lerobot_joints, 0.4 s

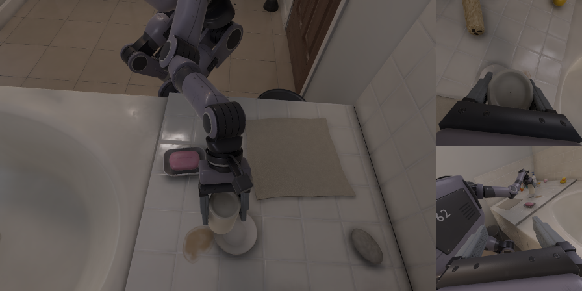R joints 38 27 -14 109 -64 87 -35, 370 -89 316, -25 95 -19, 97 22 -13, 94. L joints 58 29 62 60 -30 -77 162, 430 763 138, 33 43 -84, 82 -58 3, 69. Torso joints 103. Camera 559 860 654, -38 -38 -84, -75 67 4
{"right_j1.pos": 37.9, "right_j2.pos": 26.8, "right_j3.pos": -14.1, "right_j4.pos": 108.9, "right_j5.pos": -64.2, "right_j6.pos": 87.3, "right_j7.pos": -35.1, "right_grip.pos": 100, "left_j1.pos": 58.3, "left_j2.pos": 29.1, "left_j3.pos": 61.7, "left_j4.pos": 59.9, "left_j5.pos": -30.0, "left_j6.pos": -77.5, "left_j7.pos": 162.4, "left_grip.pos": 73, "t1.pos": 103.0}

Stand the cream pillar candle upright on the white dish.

{"right_j1.pos": 37.8, "right_j2.pos": 26.8, "right_j3.pos": -14.1, "right_j4.pos": 108.9, "right_j5.pos": -64.2, "right_j6.pos": 87.3, "right_j7.pos": -35.1, "right_grip.pos": 100, "left_j1.pos": 57.1, "left_j2.pos": 36.0, "left_j3.pos": 64.6, "left_j4.pos": 47.0, "left_j5.pos": -29.2, "left_j6.pos": -68.6, "left_j7.pos": 164.6, "left_grip.pos": 63, "t1.pos": 103.1}
